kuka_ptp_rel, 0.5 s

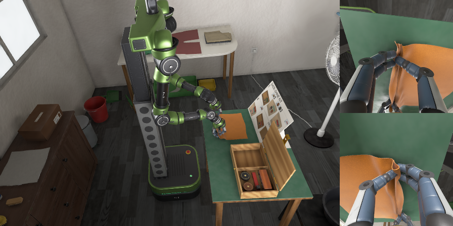R joints -17 -19 97 -19 -41 -151, 382 -156 798, 1 0 -100, -100 4 -1, 0, tips 0 -6 142, 12 8 144, -12 8 144. L joints -37 -11 90 -29 -48 -132, 391 41 799, 1 0 -100, 100 -4 1, 0, tips 0 6 141, 12 -8 144, -12 -8 144. Torso joints 754. Base. Camera 128 -1340 2151, -5 74 -67, 99 -4 -11

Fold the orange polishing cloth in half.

R: PTP_REL {A1 0.32, A2 -0.05, A3 1.72, A4 0.86, A5 -1.50, A6 -1.23}
R: SET_thumb({thumb_x 0.0, thumb_y 1.0, thumb_z -0.6})
R: SET_index({index_x 0.0, index_y -2.3, index_z -0.5})
R: SET_middle({middle_x 0.0, middle_y -2.4, middle_z -0.3})
L: PTP_REL {A1 0.20, A2 -0.02, A3 1.71, A4 0.81, A5 -1.41, A6 -1.28}
L: SET_thumb({thumb_x 0.0, thumb_y -2.0, thumb_z -0.4})
L: SET_index({index_x 0.0, index_y 1.6, index_z -0.3})
L: SET_middle({middle_x 0.0, middle_y 2.3, middle_z 0.3})
